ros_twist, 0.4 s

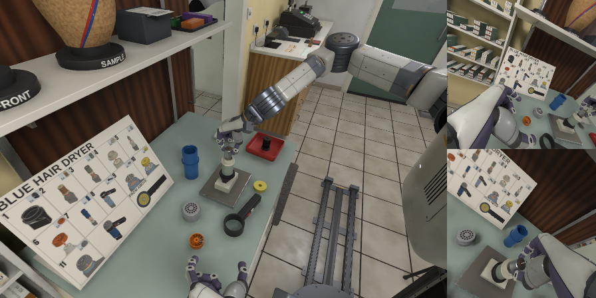R 600 -95 184, 0 1 -100, 100 1 0, 12, tips 16 28 124, 15 64 125, 7 45 63, -10 43 56, -22 42 51. L 449 277 233, 30 -81 -50, -94 -35 0, 52, tips 15 -1 124, 15 -92 125, 6 -43 75, -10 -40 66, -22 -39 59. Base. Camera 364 458 688, 32 -70 -64, -90 -44 3

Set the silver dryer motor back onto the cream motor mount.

right_twist: {linear: {x: -0.001, y: 0.000, z: -0.020}, angular: {x: 0.00, y: 0.00, z: 0.00}}
right_gripper: {position: 0.000}
right_thumb: {thumb_x: 0.000, thumb_y: 0.000, thumb_z: 0.000}
right_index: {index_x: 0.000, index_y: 0.000, index_z: 0.000}
right_middle: {middle_x: 0.000, middle_y: 0.000, middle_z: 0.000}
right_ring: {ring_x: 0.000, ring_y: 0.000, ring_z: 0.000}
right_little: {little_x: 0.000, little_y: 0.000, little_z: 0.000}
left_twist: {linear: {x: 0.000, y: 0.000, z: 0.000}, angular: {x: 0.00, y: 0.00, z: 0.00}}
left_gripper: {position: 0.052}
left_thumb: {thumb_x: 0.000, thumb_y: 0.000, thumb_z: 0.000}
left_index: {index_x: 0.000, index_y: 0.000, index_z: 0.000}
left_middle: {middle_x: 0.000, middle_y: 0.000, middle_z: 0.000}
left_ring: {ring_x: 0.000, ring_y: 0.000, ring_z: 0.000}
left_little: {little_x: 0.000, little_y: 0.000, little_z: 0.000}
cmd_vel: {linear: {x: 0.000, y: 0.000}, angular: {z: 0.000}}
